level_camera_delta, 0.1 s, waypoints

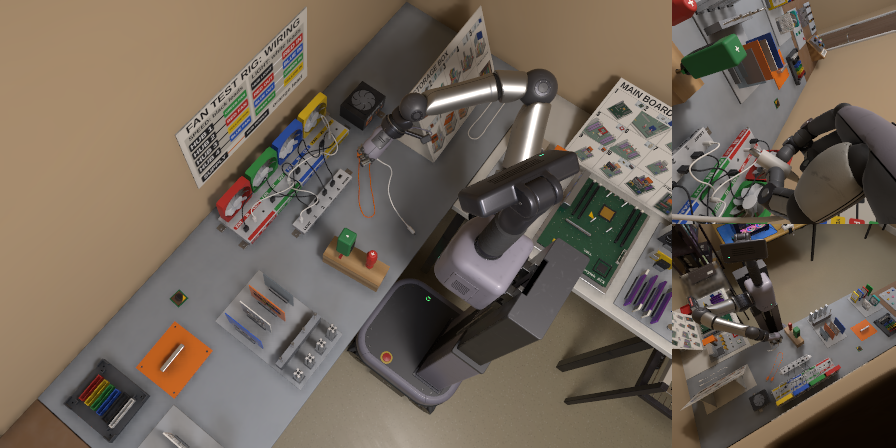R 139 1307 700, -29 94 19, -62 -4 -78, 1, tips 14 29 91, 16 47 92, 6 38 52, -8 36 46. Base. Camera 2443, 4 93 36, 100 -5 0

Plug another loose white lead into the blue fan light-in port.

R498500501500500500499t504517490i504483487m500500500r500500500 B500500500
